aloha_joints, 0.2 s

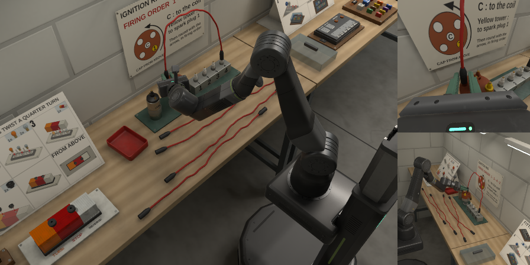R joints -29 36 98 -103 53 134, 667 156 155, 87 -41 -29, -43 -90 0, 22. Torso joints 385. Base. Camera -219 813 1118, 47 -43 -77, -70 -72 -3
[-0.505, 0.630, 1.713, -1.805, 0.923, 2.330, 0.20, 0.385, 0.000, 0.000, 0.000]

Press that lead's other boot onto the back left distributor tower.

[-0.506, 0.631, 1.709, -1.799, 0.927, 2.324, 0.24, 0.385, 0.000, 0.000, 0.000]
